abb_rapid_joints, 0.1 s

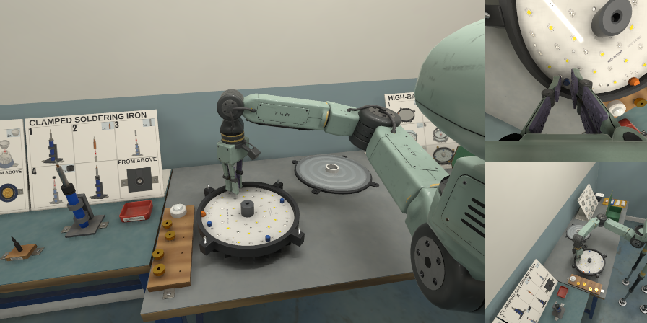R joints 17 99 -80 96 -80 98 -144, 671 273 82, 0 0 -100, -69 72 0, 17. Torso joints 589. Base. Camera 51 324 493, 88 -11 -47, -14 -99 -4
MoveAbsJ [17.3,98.9,-80.3,95.8,-80.2,98.4,-143.5], vmax, fine, tool0;
g_MoveTo 17.4;
Set_torso [588.6];
Set_base [0.0,0.0,0.0];

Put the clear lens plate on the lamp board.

MoveAbsJ [20.1,101.1,-77.7,94.8,-77.6,100.8,-143.0], vmax, fine, tool0;
g_MoveTo 57.4;
Set_base [0.1,0.0,0.0];
